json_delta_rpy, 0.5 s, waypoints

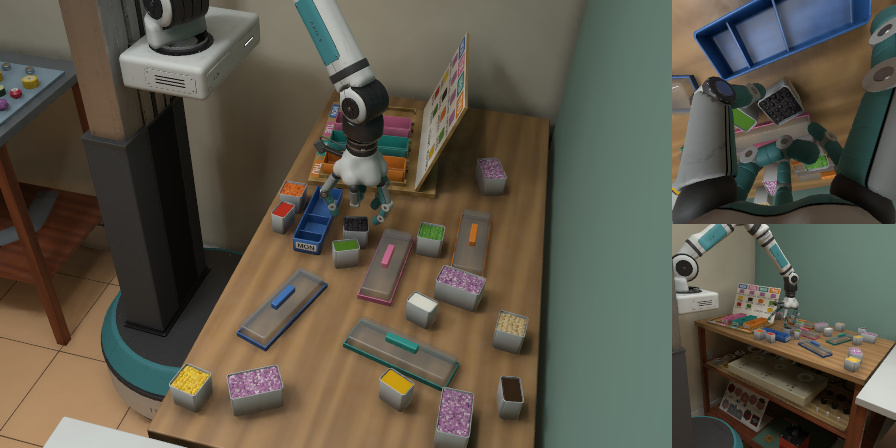R 554 -233 84, 0 0 -100, 95 31 0, 70, tips 0 -47 146, 110 -36 130, 24 33 147, -24 33 147, 20 6 93. Base. Camera 823 -1297 954, -22 74 -64, 95 30 2

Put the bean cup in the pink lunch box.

{"arm": {"position": {"x": 3.1, "y": 1.2, "z": -37.2}, "thumb": {"thumb_x": 0.0, "thumb_y": 0.2, "thumb_z": 0.0}, "index": {"index_x": 1.8, "index_y": -0.3, "index_z": -0.8}, "middle": {"middle_x": -0.1, "middle_y": 0.0, "middle_z": 0.1}, "ring": {"ring_x": 0.4, "ring_y": 0.1, "ring_z": 0.0}, "little": {"little_x": 0.1, "little_y": 0.0, "little_z": 0.1}}, "base": {"forward": 0.0, "left": -0.1, "turn_left": 0.0}}
